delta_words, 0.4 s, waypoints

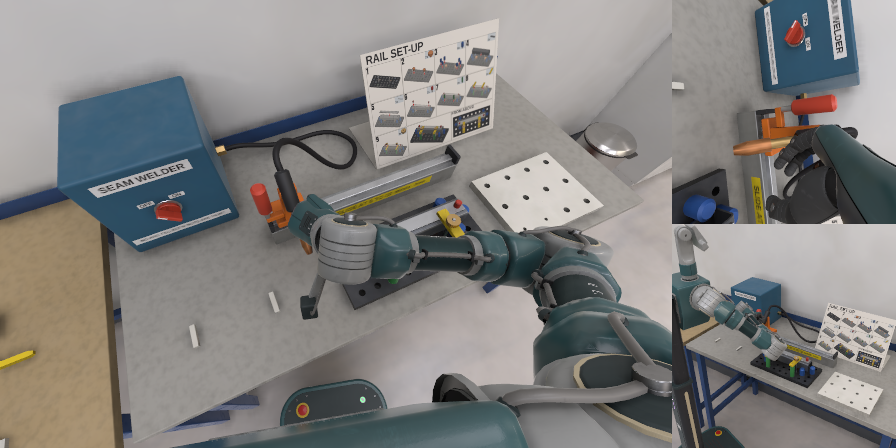R -25 528 299, 30 85 44, -86 4 52, 30, tips 15 24 124, 24 69 126, 6 69 125, -10 40 66, -22 39 59. Base. Head -9 59. Camera 701, 0 86 51, 100 0 0

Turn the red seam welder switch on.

R left 74 away 5 tipaway 11 ccw 20 tipright 14 open 1t500500500i500500500m500500500r500500500l500500500 B500500500
